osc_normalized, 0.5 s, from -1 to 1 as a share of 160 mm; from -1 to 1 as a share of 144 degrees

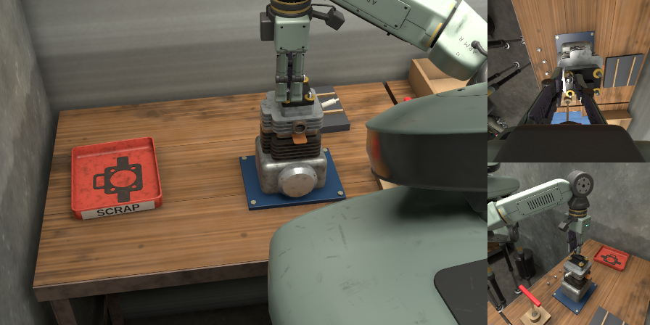R 692 -3 246, 0 0 -100, 98 -22 0, 21. Base. Camera -133 288 846, 73 -19 -66, -26 -97 -2

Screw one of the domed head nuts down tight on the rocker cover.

[0.004, 0.008, 0.008, 0.000, 0.000, 0.297, 0.64, 0.000, 0.000, 0.000]
